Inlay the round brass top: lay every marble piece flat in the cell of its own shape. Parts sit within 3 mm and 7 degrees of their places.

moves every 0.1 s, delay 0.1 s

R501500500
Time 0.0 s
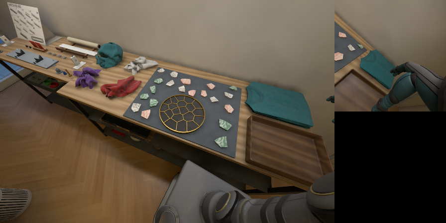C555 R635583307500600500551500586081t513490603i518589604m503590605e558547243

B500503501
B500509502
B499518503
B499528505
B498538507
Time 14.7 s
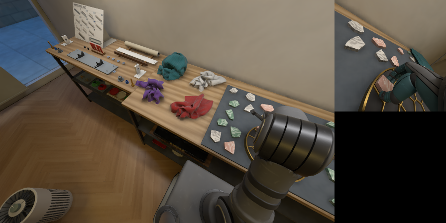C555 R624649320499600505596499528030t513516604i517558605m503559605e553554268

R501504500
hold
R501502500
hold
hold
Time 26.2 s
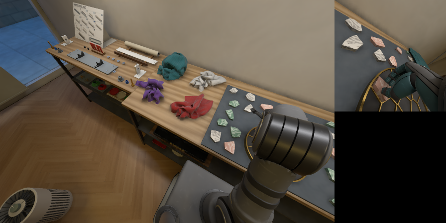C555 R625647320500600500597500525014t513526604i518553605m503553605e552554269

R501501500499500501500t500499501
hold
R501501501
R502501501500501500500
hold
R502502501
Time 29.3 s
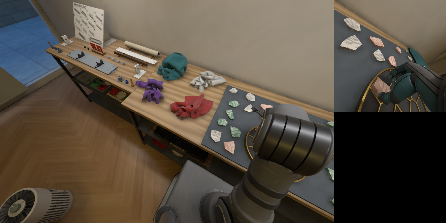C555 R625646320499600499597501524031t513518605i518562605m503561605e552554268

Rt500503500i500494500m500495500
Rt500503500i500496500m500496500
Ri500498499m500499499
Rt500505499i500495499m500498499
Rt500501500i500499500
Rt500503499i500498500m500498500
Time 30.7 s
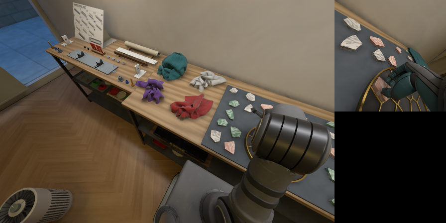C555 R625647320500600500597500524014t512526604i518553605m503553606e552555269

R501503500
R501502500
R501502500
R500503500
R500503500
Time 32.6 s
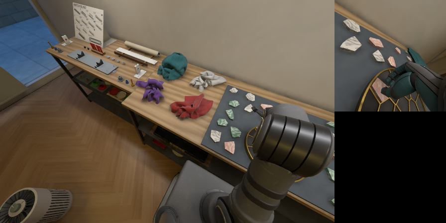C555 R625645320500600500597500523014t513526605i518553605m503553606e552554268

hold
R506492506t500496500i500504501m500504500
R512485516500499500500t500490500i500510501m500509500
R523483531t500485500i500515501m500514500
R532487544500498500500t500482500i500517500m500517500
R538493553t500481500i500518500m500518500
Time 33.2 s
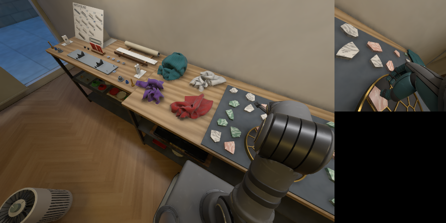C555 R631640328500600499597500524035t512516605i518564606m503563606e557558273

R540498556501498500500t500481499i500518499m500519499
R541504557t500485499i500514499m500514499
R540508555501498500500
R534513548
R528515538
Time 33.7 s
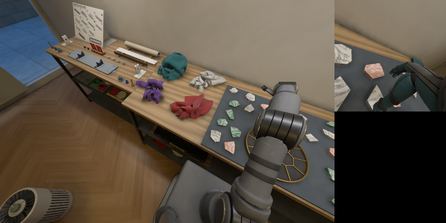C555 R649641353500600499597501526080t512493604i518586605m503585605e575581287

R518517526501499500500
R511518515
R505516507
R502512503
R501507501
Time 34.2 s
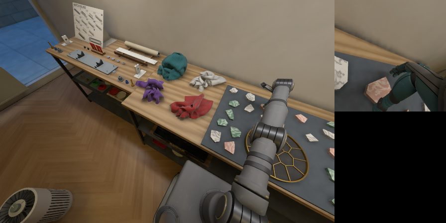C555 R655648362499600499596501527080t512493604i518586605m503585605e584601290

hold
hold
R500500500
hold
R500500500
R500503500
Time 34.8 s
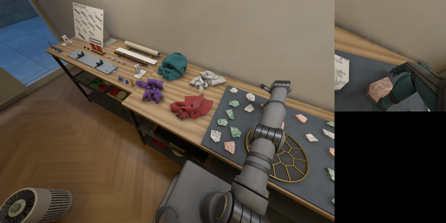C555 R655650362500600500596501527080t512493604i518586605m503585605e584601290

R500508500500499499500
R500510500
R500508499500499500500t500503500i500497500m500497500
R501504499t500508500i500492500m500492500
Rt500513500i500487500m500487500
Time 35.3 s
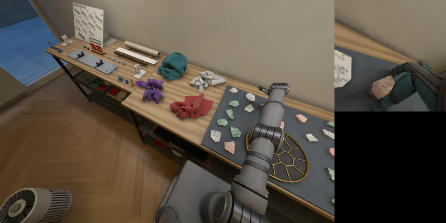C555 R655653362500600500596500528070t512498605i518580605m503581605e583601290

Rt500512500i500488500m500488501
Rt500502500i500499500m500500501
Rt500505501i499500501m500501500
R500499500t500510501i499498501m501499500
R500492500
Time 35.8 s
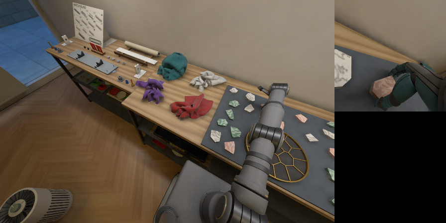C555 R655653362500600500596500528062t513502605i518577606m503578605e583601290

R500484498500501500500t500510500i500493500m501494499
R497478488501506500500
R492477474500512500500
R487479460500519500500i499495500
R484482447500525500500
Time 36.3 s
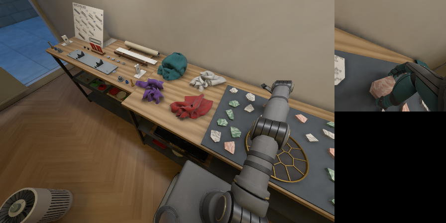C555 R653645355500600500599500515060t513503605i518574606m503577605e576586289

R482486439500530500500
R481488434499532500500
R481490433499533500500
R481492433499534500500
R480494433499534500500
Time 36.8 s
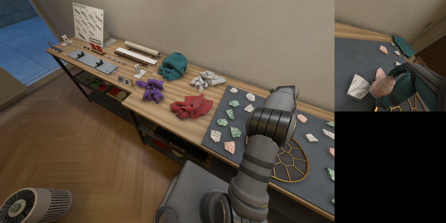C555 R644640326500600501594500466060t513503605i518574606m503577605e561568284

R480495433499533501500
R480496433499533501500
R481497433499533501500
R481499434499533500500
R481502435499533500500
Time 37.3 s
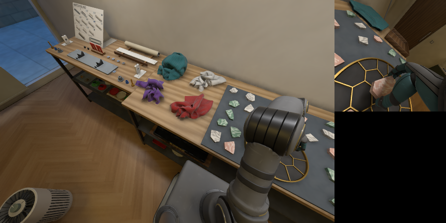C555 R635639295500600501564501424060t513503605i518574606m503577605e554560276

R483504439499531500500
R485506447499527501500
R489509459499521501500
R493512474499513500500
R497513487499507500500
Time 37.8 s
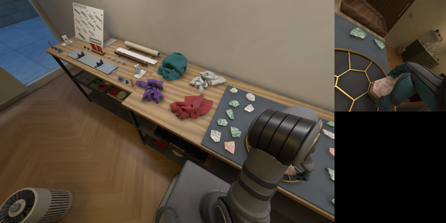C555 R628643272500600501531501405060t513503605i518574606m503577605e553557273

R499511495
R500508499
R500504500
hold
R501500500
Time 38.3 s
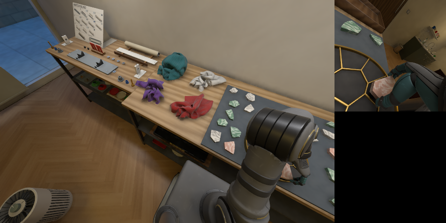C555 R628646271500600500528500404060t513503605i518574606m503577605e554559275

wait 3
R501499501498497500500
R502500501496495500500
R502503501
R502507500
R501508500500499500500
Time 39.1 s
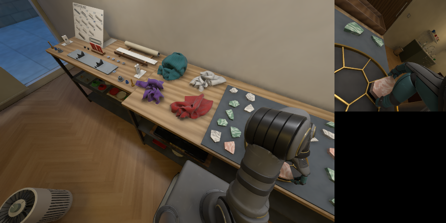C555 R628648271500600496533497406060t513503605i518574606m503577605e554560276

R500507500
R500504500
R500503500
hold
hold
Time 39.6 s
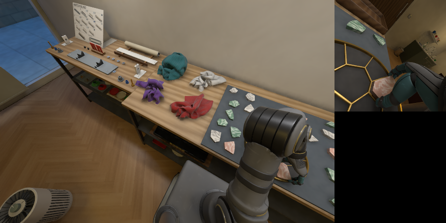C555 R628650271500600497533497406060t513503605i518574606m503577605e554561277

hold
Rt500507500i499497500m501496500
Rt500502500i500499500m500499500
Rt500499500i500501500m500501500
Rt500499500i500501500m500502500
R501500500t500498500i500502500m500502500
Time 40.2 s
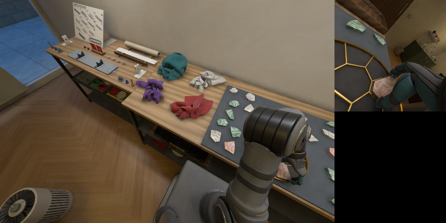C555 R628650271500600497533497406063t513501605i519575606m503578605e554561277

Rt500498500i500503500m500503500
Rt500498500i500503500
hold
R501498500
R503490500500497500500
R508482499500493500500t500503500i499499500m500497500
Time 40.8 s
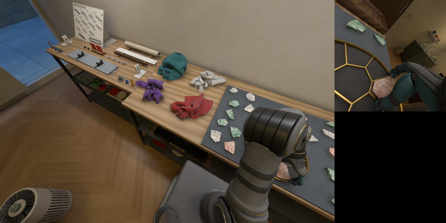C555 R629648271500600497535497406068t513499604i519579606m503581605e554560277

R520479498500481500500i499500500m500499500
R533482497500470501500t500507500i499497500m500497500
R541487495501462501500t500501500i500500499m500499500
R545491495501459501500t500504500i500498500m500497500
R546494495501457501500t500499500
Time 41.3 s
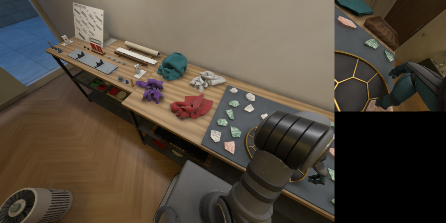C555 R643641270500600498572498431062t513503605i518577605m503578605e557555269

R546496495501457501500i500499500
R546498495501457501500
R545499495501457500500
R544500495501458500500e538501465
R542501495501460499500e540505462
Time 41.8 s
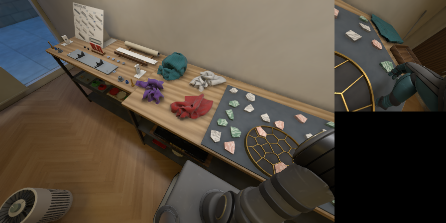C555 R665641268499600498600501499061t513503605i518576605m503576605e571553256

R542503495502461500500e543511459
R543504495502461500500e546518454
R541506496502463500500
R537508496503466499500
R528511497503473499500
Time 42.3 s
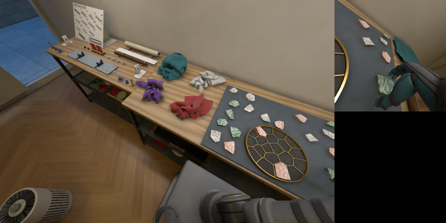C555 R682643266499600498587502550061t513503605i518576605m503576605e591562238

R519515498503482500500
R511515500502490500500
R505514500
R501509500
hold
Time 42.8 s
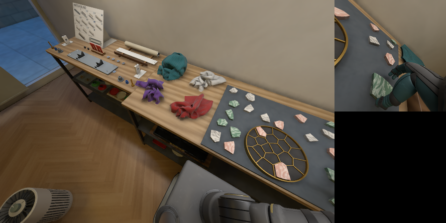C555 R687649265500600500577500564061t513503605i518576605m503576605e599570232

hold
R500500501
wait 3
R500505500
R500509500499500500500
R500510500
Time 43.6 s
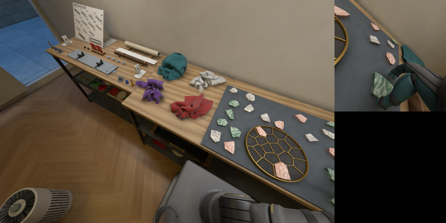C555 R687651265500600500577500564061t513503605i518576605m503576605e600571232

R500507501t500502500i500497500m500497500
R500504501t500508500i500491500m500491500
Rt500512500i500488500m500488500
Rt500511500i500489500m500489500
R500500500t500502500i500499500m500501500
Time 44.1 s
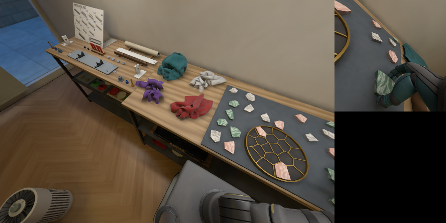C555 R687653265500600500577500564047t513509605i518568605m503569605e600572232

Rt500506500i500499500m500501500
R500499500t500511499i500497499m501500499
R499491501m501498499
R496483502500498500500t501511499i500493499m500495499
R483479506500491500500i500491500m500493500
R467479512500482500500
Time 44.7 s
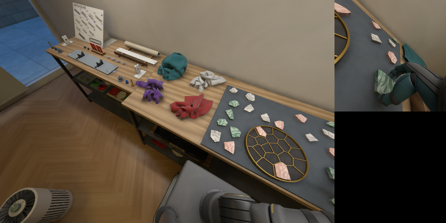C555 R686650266500600500576500565046t513510605i518568605m503570605e598569232

R451483517500473500500
R443486520500469500500
R439489521500467500500
R438491522500466501500
R438492522500466501500
